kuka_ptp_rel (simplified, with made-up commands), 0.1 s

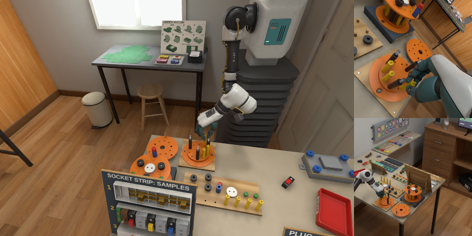R joints 8 -5 108 -42 -103 66, 390 -311 94, 0 0 -100, 18 -98 0, 3, tips 15 38 124, 24 56 125, 6 56 125, -10 42 56, -22 41 51. Torso joints 387. Base. Camera 954 -385 685, -76 -7 -65, -6 100 -4

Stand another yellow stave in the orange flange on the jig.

PTP_REL {A1 -0.14, A2 -0.02, A3 -0.33, A4 0.06, A5 0.36, A6 0.31}
GRIP(0.0)
